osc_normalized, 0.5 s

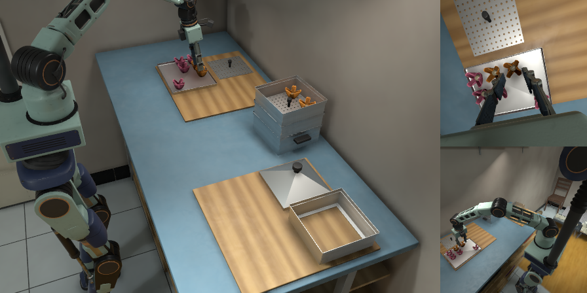R 614 359 931, 16 1 -99, 0 -100 -1, 47. Base. Camera 118 -1148 1822, 28 71 -65, 93 -37 0

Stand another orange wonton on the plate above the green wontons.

[-0.008, 0.007, -0.107, 0.000, 0.000, 0.000, 0.32, 0.000, 0.000, 0.000]
